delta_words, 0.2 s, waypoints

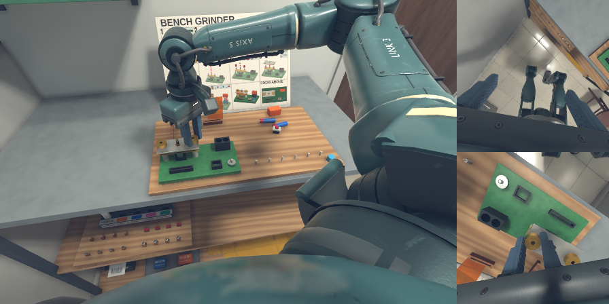R -88 347 387, 0 100 0, -59 0 -81, 24. L -361 102 68, 0 100 0, 76 0 65, 110. Base. Head -40 46. Camera 441, 0 72 70, 100 0 0

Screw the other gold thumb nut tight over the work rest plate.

R cw 28 close 24 L up 1 B500500500 E502500
